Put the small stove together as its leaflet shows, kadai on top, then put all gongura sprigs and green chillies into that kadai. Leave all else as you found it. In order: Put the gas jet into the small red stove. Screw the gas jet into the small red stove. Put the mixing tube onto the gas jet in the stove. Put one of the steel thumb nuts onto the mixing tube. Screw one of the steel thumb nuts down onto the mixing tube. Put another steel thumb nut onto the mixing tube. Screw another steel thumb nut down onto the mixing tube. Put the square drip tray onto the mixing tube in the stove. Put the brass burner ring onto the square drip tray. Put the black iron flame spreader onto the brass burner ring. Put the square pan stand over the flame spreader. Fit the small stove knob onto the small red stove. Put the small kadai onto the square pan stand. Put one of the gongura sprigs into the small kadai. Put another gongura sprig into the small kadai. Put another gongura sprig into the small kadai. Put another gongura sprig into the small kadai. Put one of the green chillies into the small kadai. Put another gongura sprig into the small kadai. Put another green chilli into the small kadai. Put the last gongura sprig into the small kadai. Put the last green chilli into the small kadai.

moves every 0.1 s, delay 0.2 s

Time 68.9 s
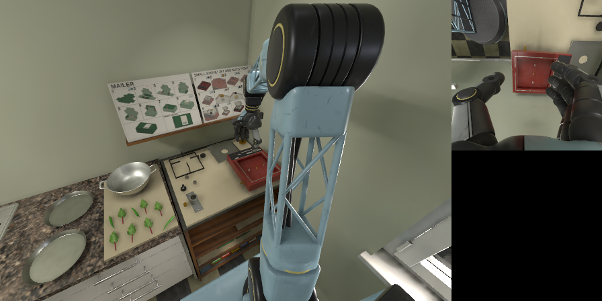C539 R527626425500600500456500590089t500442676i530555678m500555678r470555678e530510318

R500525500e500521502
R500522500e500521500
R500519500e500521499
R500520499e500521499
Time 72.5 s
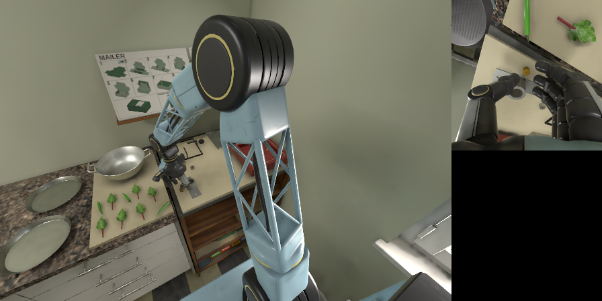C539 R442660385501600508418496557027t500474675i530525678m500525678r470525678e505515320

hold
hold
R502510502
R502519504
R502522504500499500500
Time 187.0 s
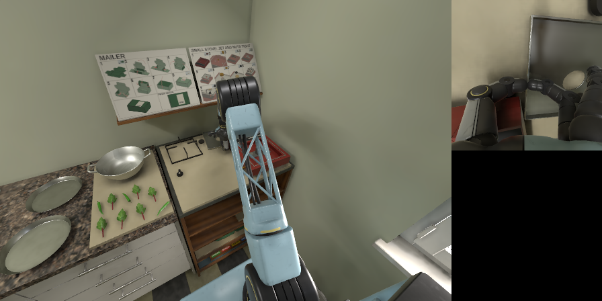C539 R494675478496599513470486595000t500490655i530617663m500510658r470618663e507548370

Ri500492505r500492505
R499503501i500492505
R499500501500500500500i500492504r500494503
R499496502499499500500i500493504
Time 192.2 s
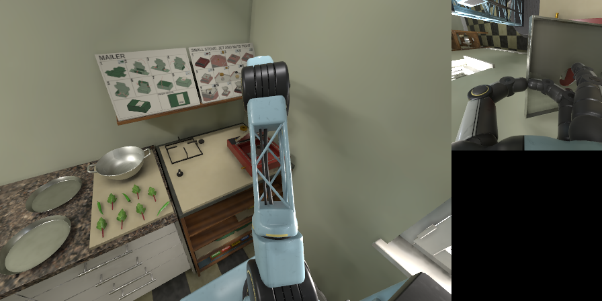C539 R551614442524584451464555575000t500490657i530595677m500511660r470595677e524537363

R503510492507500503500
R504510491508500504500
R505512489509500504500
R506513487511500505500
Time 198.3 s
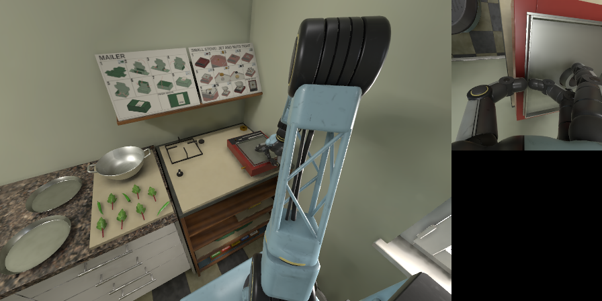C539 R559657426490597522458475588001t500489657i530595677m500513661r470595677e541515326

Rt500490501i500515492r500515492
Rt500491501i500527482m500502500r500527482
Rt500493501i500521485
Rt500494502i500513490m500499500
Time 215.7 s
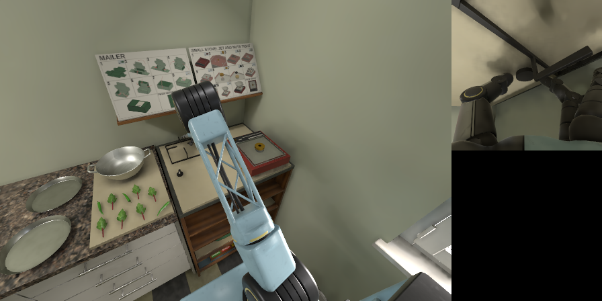C539 R455669490506585552406486533054t500460676i530625657m500537678r470625657e480549360

Rt500512500m500489500
Rt500512500m500495500
Rt500501500m500499500
Rt500504498i500498502m500492497r500498502
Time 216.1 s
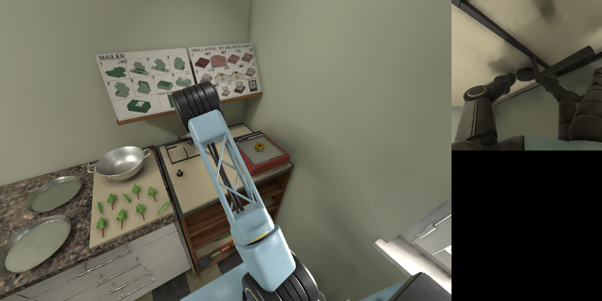C539 R455669490506585552406487533037t500467676i530625657m500528678r470625657e480550360

R499502500t500508497i500493506m500483495r500494505
Rt500513496i500493506m500479493r500493506
Rt500510497i500492506m500486496r500492506
Rt500511497i500492506m500483494r500492506
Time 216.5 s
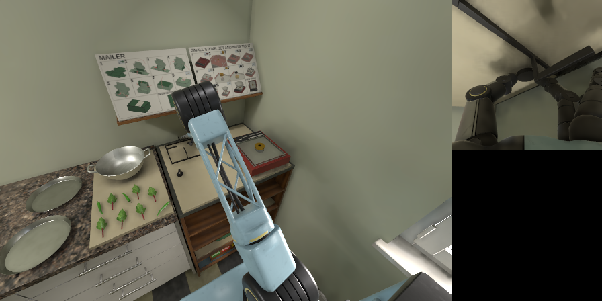C539 R455669490505585552406486532029t500470675i530622659m500523677r470623659e480549360

Rt500512497i500492506m500481494r500492506
Ri500492505m500481493r500492505
Ri500492505r500492505
R500500500i500492505r500492505
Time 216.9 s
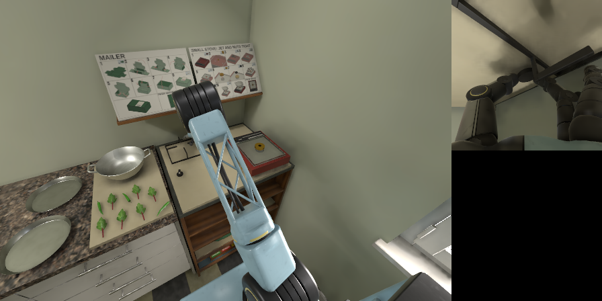C539 R455669490505585552406486532027t500472675i530612667m500523677r470613667e480549360

Ri500492505r500492505
hold
hold
hold
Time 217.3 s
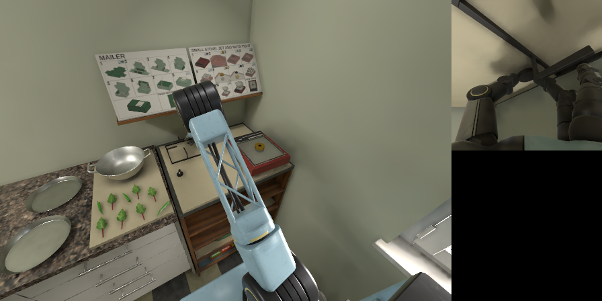C539 R455669490505585552406486532027t500473675i530603673m500524678r470603673e480549360

Rt500506498m500489496
Rt500501500i500501500m500499500r500501500
Rt500499500m500501500
hold
Rt500499500m500501500
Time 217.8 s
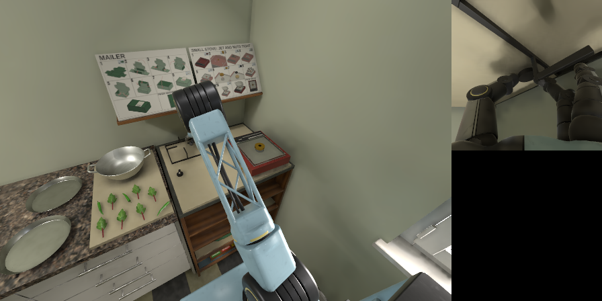C539 R455669490505585552406486532028t500473675i530600675m500524678r470600675e480549360

Rt500498500m500502500
Rt500495500m500506500
Rt500489500i500511492m500512500r500511492
Rt500489500i500513491m500512500r500513492
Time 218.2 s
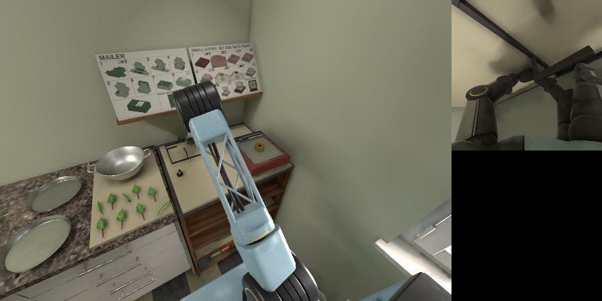C539 R455669490505585552406486532030t500471675i530601675m500525678r470601675e480549360

Ri500512492m500508500r500512492
Rt500494501i500514489m500503500r500513490
Ri500511491r500510492
R500496498t500496501i500509493r500509493
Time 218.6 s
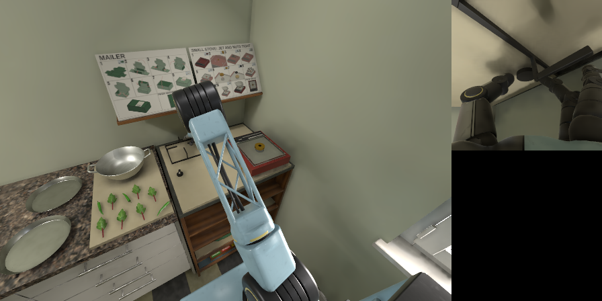C539 R455669490505585552406486532052t500462675i530612667m500537678r470613667e480549360

R500487494
R499478491t500499500r500502498
R499475490t500502500r500502498
R499480493
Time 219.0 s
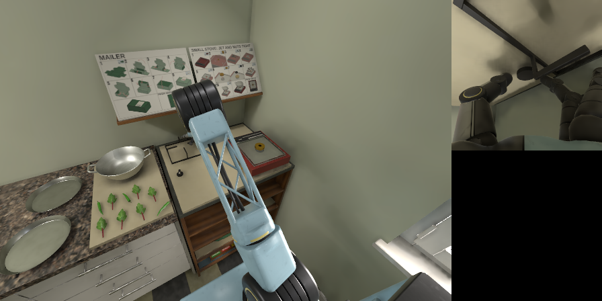C539 R455668489505586552406486532056t500458676i530624658m500538678r470624658e481548358

hold
hold
R500500500
hold
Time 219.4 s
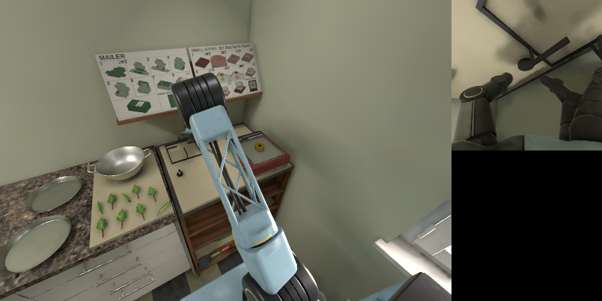C539 R455659486505585552406486532055t500459676i530625657m500538678r470622659e482543354

R500504501
R500514505499501500500
R500520507
R500518507
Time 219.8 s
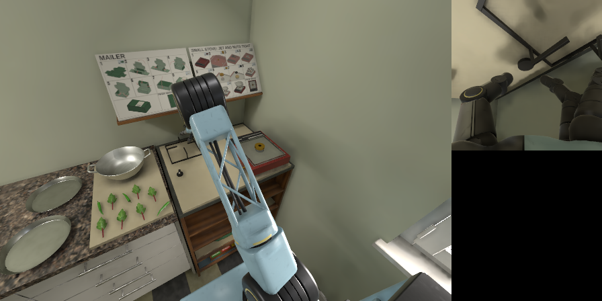C539 R455659486505585552406486532055t500460676i530625657m500538678r470622659e482543355

R500514505
R500513505
R501511504
R501506502
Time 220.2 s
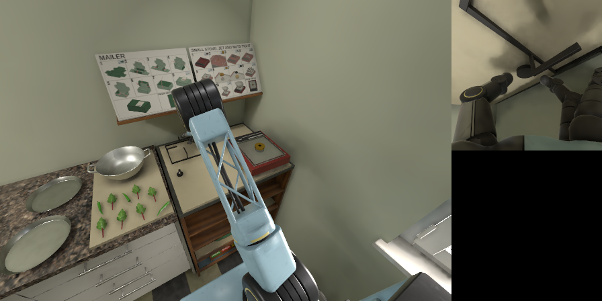C539 R455666488505586551407486533055t500460676i530624657m500538678r470622659e480548359

R500503500
hold
Rt500503500m500497500r500502498
Rt500506500m500494500
Rt500510500m500491500
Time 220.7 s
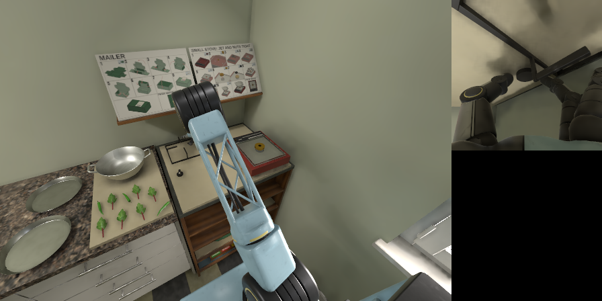C539 R455669490506586551407487533054t500460676i530624657m500538678r470622659e480550360

Rt500512500m500489500
Rt500512500m500489500
Rt500502500m500498500
Rt500503499i500498502m500494498r500501499
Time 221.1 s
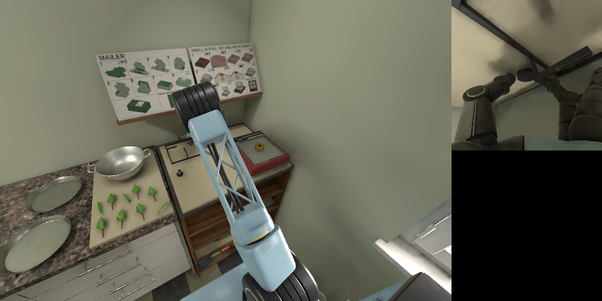C539 R455669490506586551407487533042t500465676i530624657m500531678r470622660e480550360

Ri500496503r500499501
Rt500506499i500496504m500491498r500499501
Ri500496503r500499501
Ri500495504r500499501
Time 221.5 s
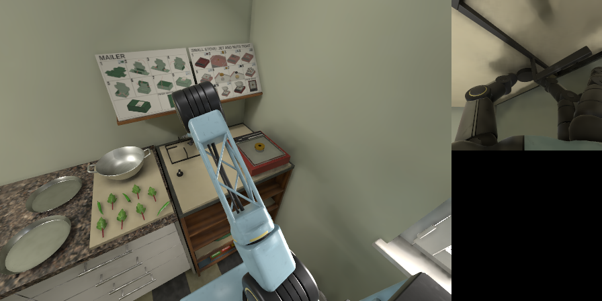C539 R455669490506586551407486533034t500469676i530622659m500527678r470620661e480550360

hold
Rt500506499i500495503m500493498r500498501
Rt500504499i500497502m500495499r500499500
R500501500t500499499i500503498m500501499r500503498
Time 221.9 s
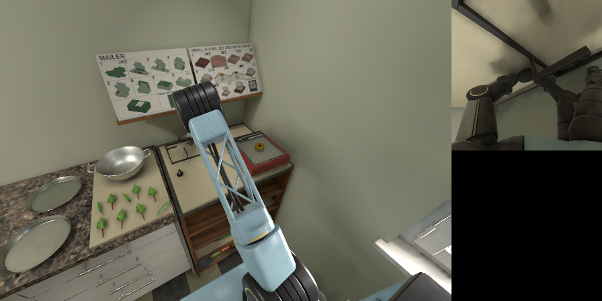C539 R455669490505586551407486533029t500471676i530616664m500523677r470619662e480550360

R499502500500499498500t500494500i500509493m500508500r500506495
R499502500500497494500t500492501i500509492m500511501r500506495
R498502499501495492500t500492500m500511501
R499503499501494491500t500493501m500506501
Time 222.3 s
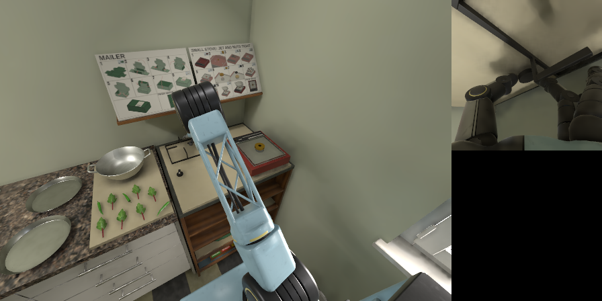C539 R455669490506586551406488532035t500469675i530620661m500528677r470622660e480550360

R500503500501495492500t500494500m500502500
Ri500501500
hold
hold
